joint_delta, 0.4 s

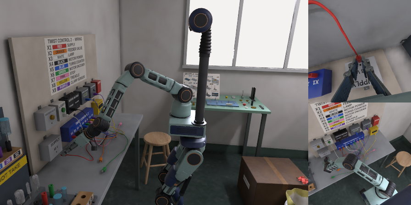R joints -30 58 16 88 73 -41 -52, 658 361 84, 77 -1 -64, 1 100 0, 15. Torso joints 382. Base. Camera 44 1430 744, 11 -95 -30, -99 -12 2

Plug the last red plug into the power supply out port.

R503498500498500504495485 B500500500
